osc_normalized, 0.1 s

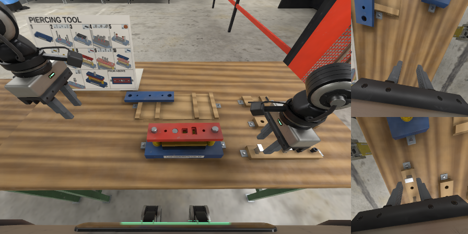R 290 -265 935, 0 0 -100, 100 1 0, 37. L 358 291 1012, 0 0 -100, -100 -1 0, 38. Base. Head 0 52. Camera 115 0 1284, 62 0 -79, 0 -100 0

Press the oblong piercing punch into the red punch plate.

[0.000, 0.001, -0.035, 0.000, 0.000, 0.000, 0.34, 0.000, 0.000, 0.000, 0.000, 0.000, 0.000, 0.31, 0.000, 0.000, 0.000, 0.000, 0.000]
